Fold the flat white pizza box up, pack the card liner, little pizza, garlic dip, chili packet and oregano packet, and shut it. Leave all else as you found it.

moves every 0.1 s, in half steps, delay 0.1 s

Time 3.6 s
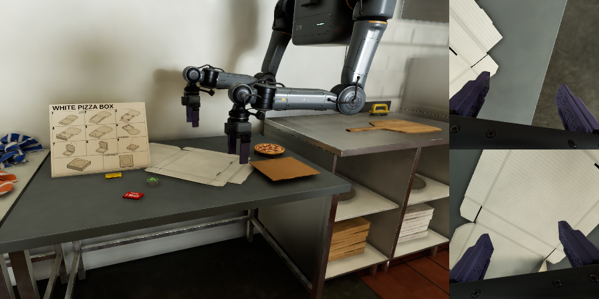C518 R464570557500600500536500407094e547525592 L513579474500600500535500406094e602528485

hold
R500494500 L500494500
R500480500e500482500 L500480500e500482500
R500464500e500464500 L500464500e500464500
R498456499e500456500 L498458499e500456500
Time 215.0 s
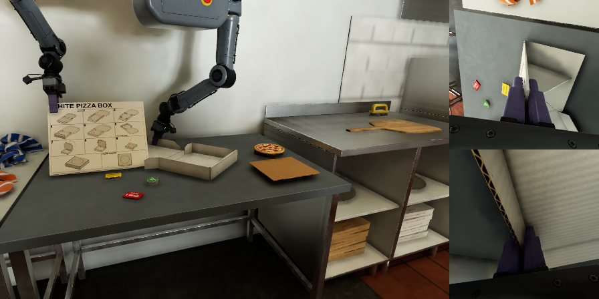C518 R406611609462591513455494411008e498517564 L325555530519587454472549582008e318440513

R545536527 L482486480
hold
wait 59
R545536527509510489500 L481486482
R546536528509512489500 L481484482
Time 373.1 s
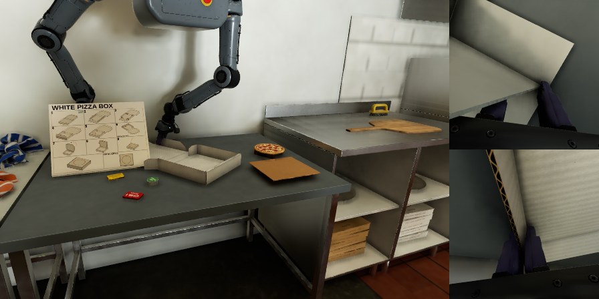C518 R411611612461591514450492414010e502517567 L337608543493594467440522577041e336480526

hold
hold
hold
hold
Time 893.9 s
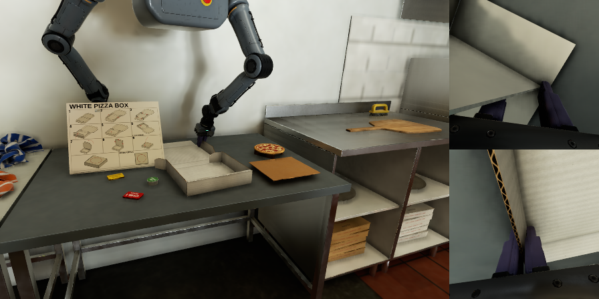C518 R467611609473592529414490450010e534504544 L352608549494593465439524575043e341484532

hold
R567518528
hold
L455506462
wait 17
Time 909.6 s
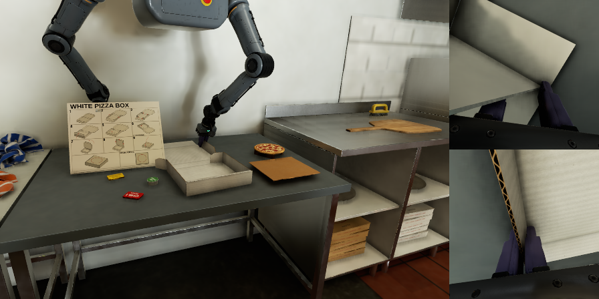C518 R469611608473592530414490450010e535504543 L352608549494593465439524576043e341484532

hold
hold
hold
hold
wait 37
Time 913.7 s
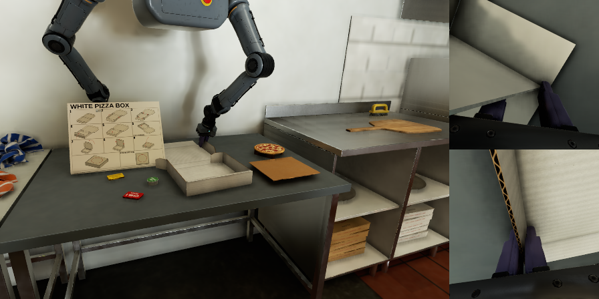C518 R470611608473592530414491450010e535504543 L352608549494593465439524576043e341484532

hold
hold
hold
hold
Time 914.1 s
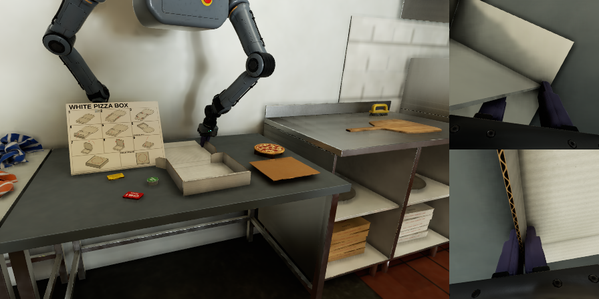C518 R472612609475592530413493451010e535503543 L352608548493593464439525576043e341484532

hold
hold
hold
hold
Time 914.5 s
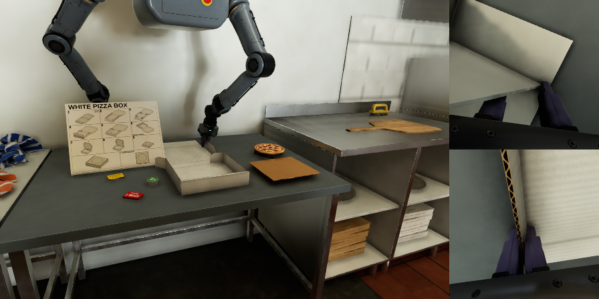C518 R473612609476592531413493451010e535503543 L351608548492593464440525576043e341484532

hold
hold
hold
L464502479
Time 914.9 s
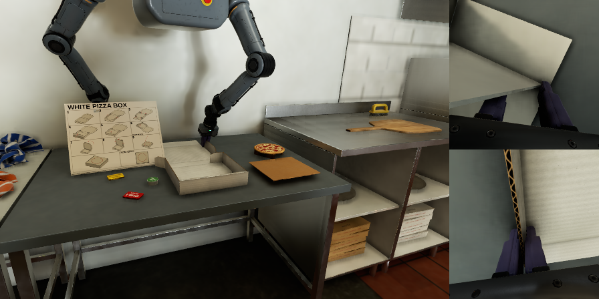C518 R473611609476592531413494452010e535503543 L351608547492593463440525576043e341484532

L464502479
R536520517
hold
hold
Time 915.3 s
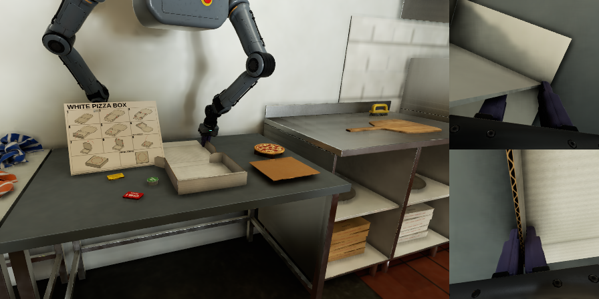C518 R473611610477592531413494452010e536503543 L351608547492593463440525576043e341484532

hold
hold
hold
hold
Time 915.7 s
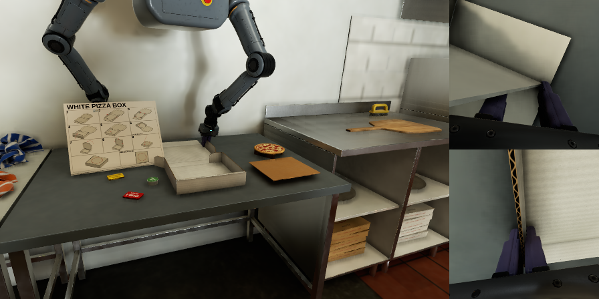C518 R474611610477592532412495452010e536503543 L350608547491593463440524576043e341484532

hold
hold
hold
R531520511
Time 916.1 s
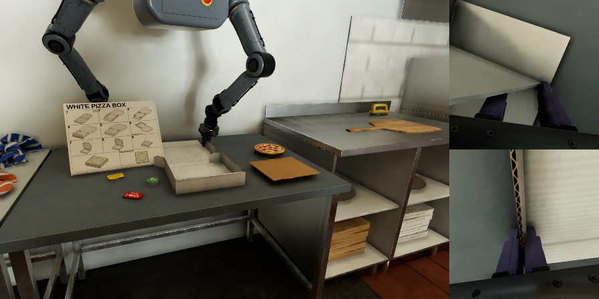C518 R474611610478592532412495452010e536503543 L350608547491592463440525576043e341484532

hold
hold
hold
hold
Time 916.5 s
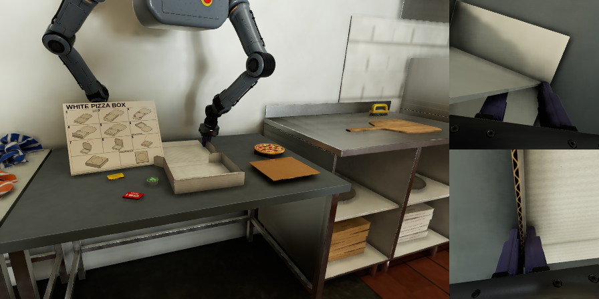C518 R474611610478592532412495452010e536503543 L350608547491592463440525576042e341484532

hold
hold
hold
hold
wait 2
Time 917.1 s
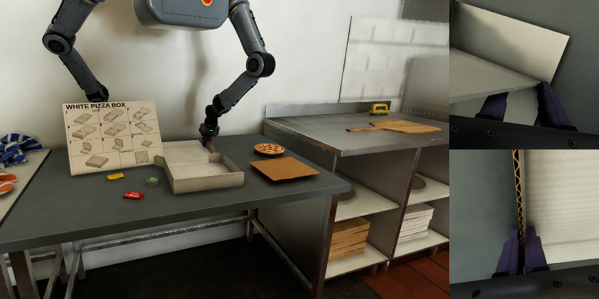C518 R475611610478592532412496453010e536503543 L350608546491592462440525576042e341484532

hold
hold
L477498484497504505510
hold
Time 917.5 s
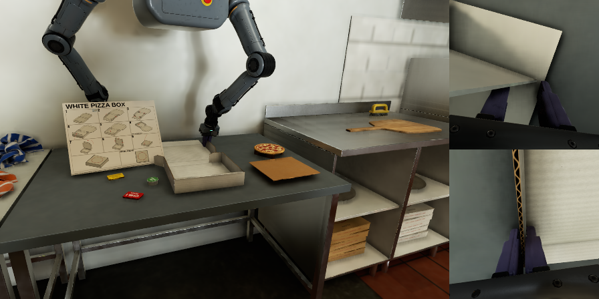C518 R475611611478592532412496452010e536503543 L349608547490592463440524577041e341484532

hold
hold
L503502499499504502496
L503502499
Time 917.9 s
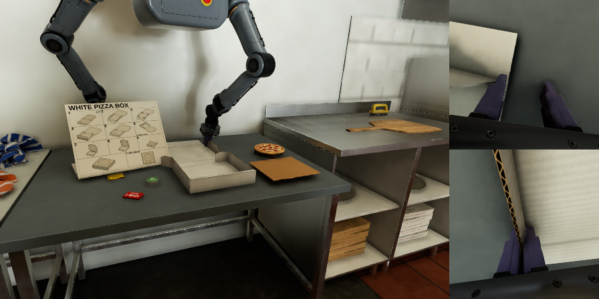C518 R476611612481593532412498453008e536503543 L346608545488592462441524577050e340483531

hold
hold
hold
hold
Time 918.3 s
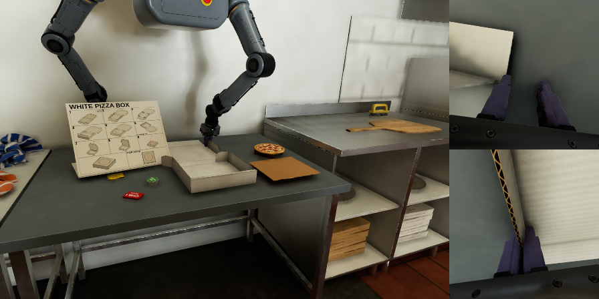C518 R476611612481593532412498453008e536503543 L346608545487592462441524578040e341484532

hold
hold
hold
hold
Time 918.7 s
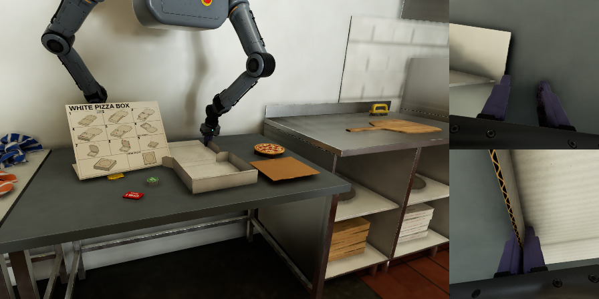C518 R477611612481593532412498453007e536503543 L346608545487592462442524578040e341484532

hold
hold
hold
hold
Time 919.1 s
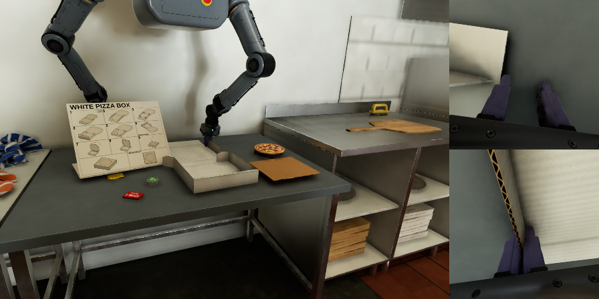C518 R477611612481593533412498453007e536503543 L346608545487592462442524578040e341484532

hold
hold
hold
hold
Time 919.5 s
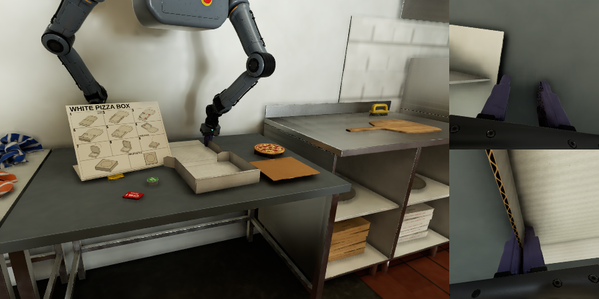C518 R477611612481593532412499453007e536503543 L346608545487592462442524578040e341484532

hold
hold
hold
hold
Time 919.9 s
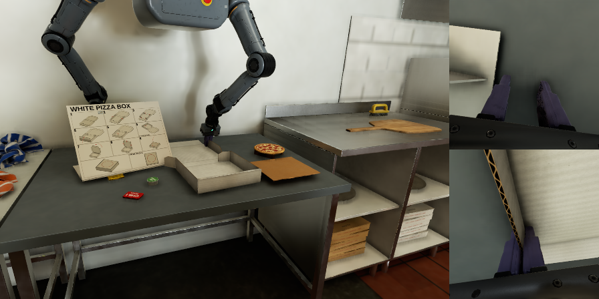C518 R477611612481593533412499452007e536503544 L346608545487592462442524578040e341484532

hold
hold
hold
hold
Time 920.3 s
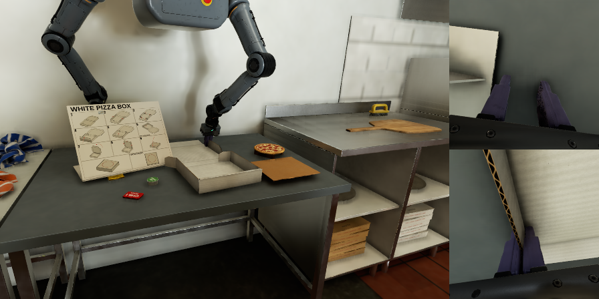C518 R477611612481593533412499452007e536503544 L346608545487592462442524578040e341484532

hold
hold
hold
hold
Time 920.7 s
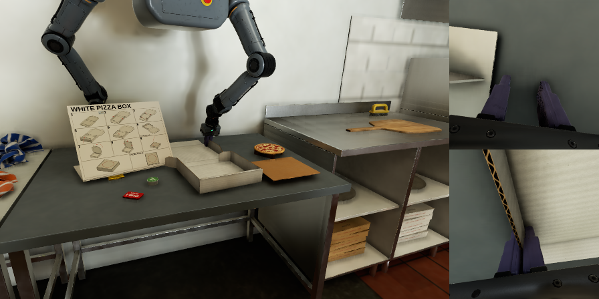C518 R477611612481593533412499452007e536503544 L346608545487592462442524578040e341484532

hold
hold
hold
hold
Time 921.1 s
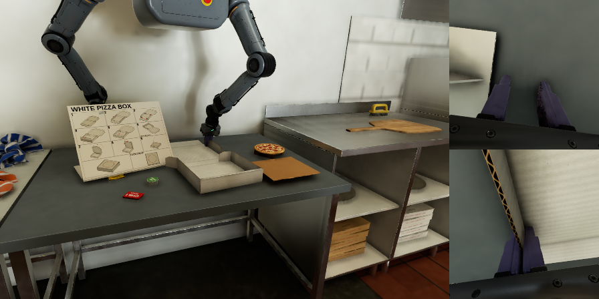C518 R477611612481593533412499452007e536503544 L346608545487592462442524578040e341484532

hold
hold
hold
hold
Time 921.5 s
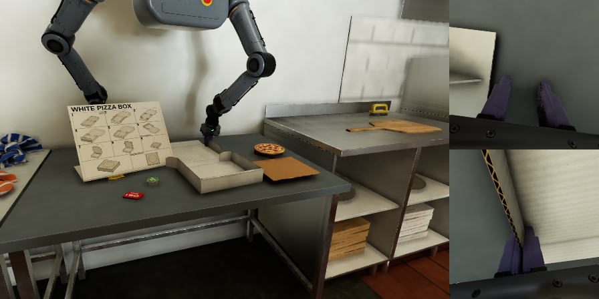C518 R477611612481592533412499452007e536503544 L346608545487592462442524578040e341484532

hold
hold
hold
hold
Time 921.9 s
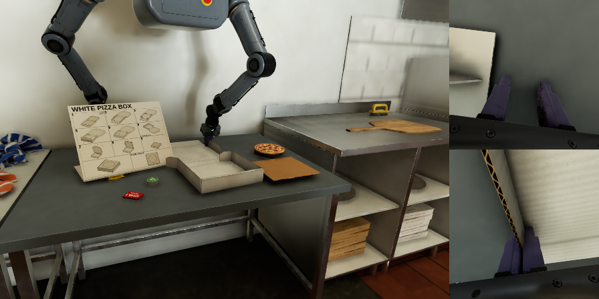C518 R477611612481592533412499452007e536503544 L346608545487592462442524578040e341484532

hold
hold
hold
L501500498
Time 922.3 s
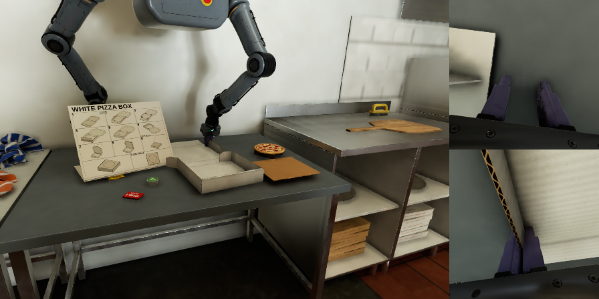C518 R477611612481592533413499452007e536503544 L346608545487592462442524578040e341484532

hold
hold
hold
hold
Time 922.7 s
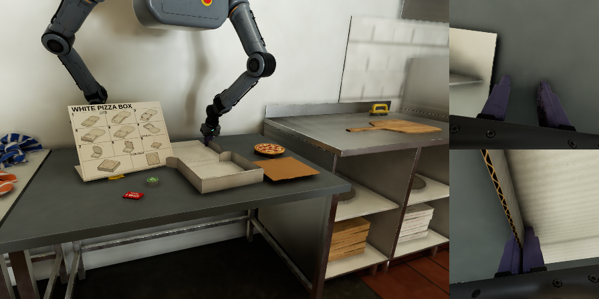C518 R477611612481592533413499452007e536503544 L346608545487592462442524578040e341484532

hold
hold
hold
hold
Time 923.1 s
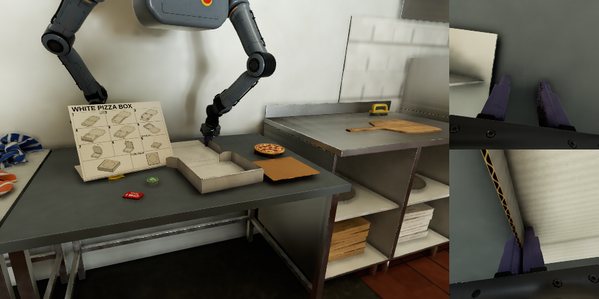C518 R477611612481592533412499452007e536503544 L346608545487592462442524578040e341484532

hold
hold
hold
hold
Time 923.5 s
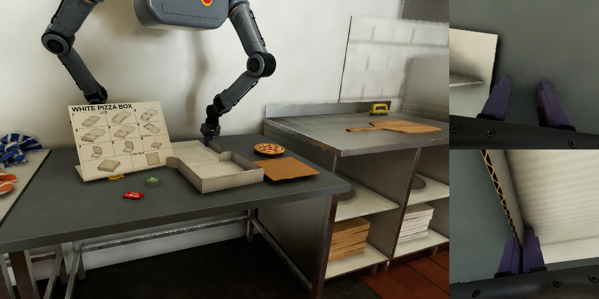C518 R477611612481592533413499452007e537503544 L346608545487592462442524578040e341484532

hold
hold
hold
hold
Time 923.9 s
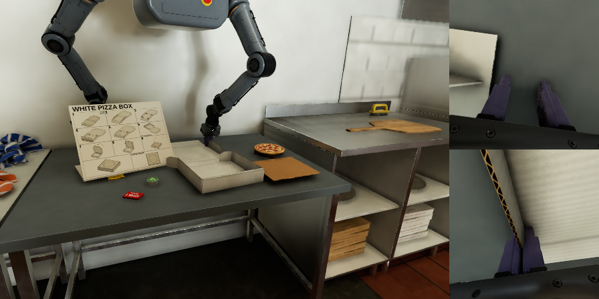C518 R477611612481592533413499451007e537503544 L346608545487592462442524578040e341484532

hold
hold
hold
hold
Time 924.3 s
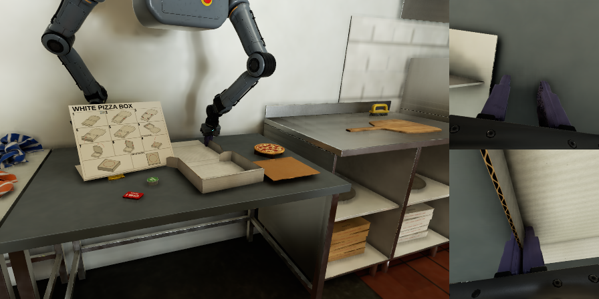C518 R477611612481592533413499451007e537503544 L346608545487592462442524578040e341484532

hold
hold
hold
hold
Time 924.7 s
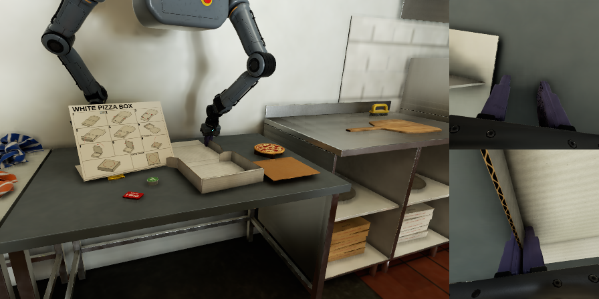C518 R477611612481592533413499451007e537503544 L346608545487592462442524578040e341484532

hold
hold
hold
hold
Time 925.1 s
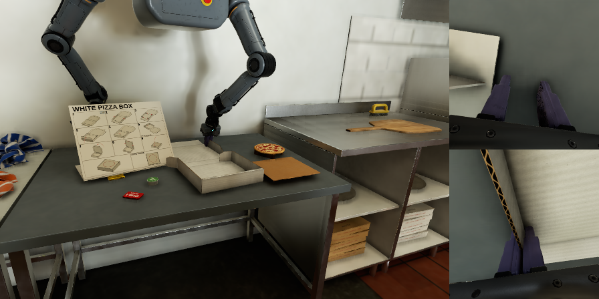C518 R477611612480592533413499452007e537503544 L346608545487592462442524578040e341484532

hold
hold
hold
hold
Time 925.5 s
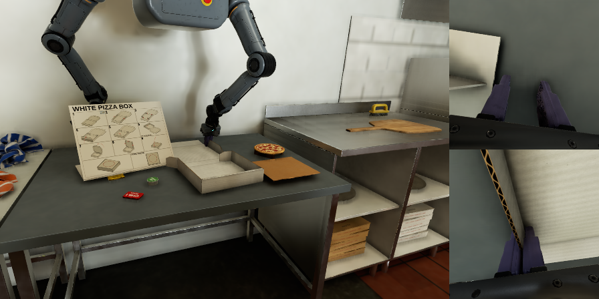C518 R477611612480592533413499452007e537503544 L346608545487592462442524578040e341484532

hold
hold
hold
hold
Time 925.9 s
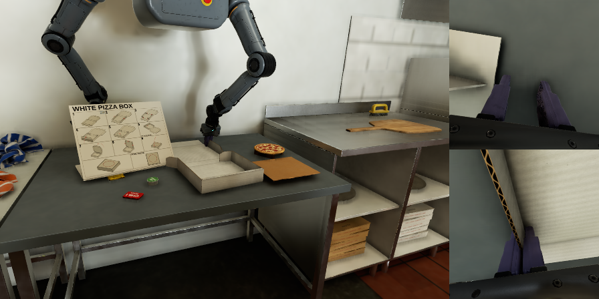C518 R477611612480592533412499452007e537503544 L346608545487592462442524578040e341484532

hold
hold
hold
hold
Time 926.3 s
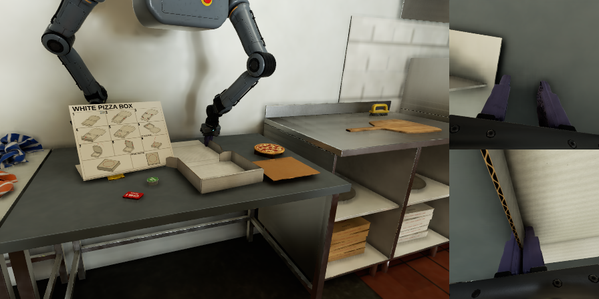C518 R477611612480592533412499452007e537503544 L346608545487592462442524578040e341484532

hold
hold
hold
hold
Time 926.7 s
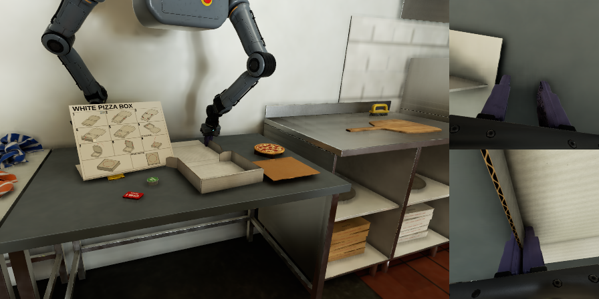C518 R477611612480592533412499452007e537503544 L346608545487592462442524578040e341484532

hold
hold
hold
hold
